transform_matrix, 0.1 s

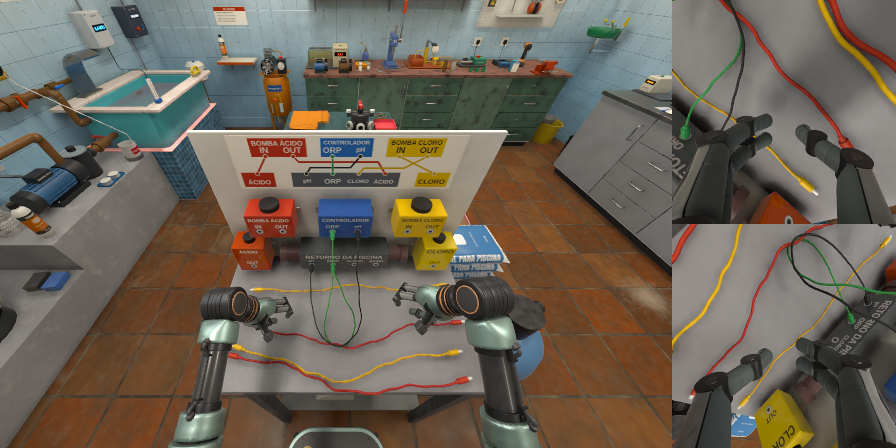R 417 -186 166, 36 29 -89, 53 72 45, 25, tips 0 -21 146, 12 21 147, -12 21 146. L 430 166 69, 29 -28 -92, -45 80 -39, 25, tips 0 21 146, 12 -21 147, -12 -21 147. Base. Head 0 46. Camera 132 0 763, 70 0 -72, 0 -100 0
right matrix: -0.767 0.532 0.359 0.417 0.633 0.716 0.293 -0.186 -0.101 0.452 -0.886 0.166; gripper: 0.025; thumb: 0.000 -0.021 0.146; index: 0.012 0.021 0.147; middle: -0.012 0.021 0.146
left matrix: -0.846 -0.450 0.287 0.430 -0.524 0.804 -0.282 0.166 -0.104 -0.389 -0.916 0.069; gripper: 0.025; thumb: 0.000 0.021 0.146; index: 0.012 -0.021 0.147; middle: -0.012 -0.021 0.147
base: 0.000 0.000 0.000
head: 0.002 0.799

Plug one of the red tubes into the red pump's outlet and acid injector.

right matrix: -0.671 0.656 0.346 0.403 0.734 0.653 0.185 -0.211 -0.105 0.378 -0.920 0.147
left matrix: -0.779 -0.556 0.291 0.408 -0.618 0.759 -0.206 0.180 -0.107 -0.341 -0.934 0.063; thumb: 0.000 0.022 0.146; index: 0.012 -0.021 0.146; middle: -0.012 -0.020 0.147
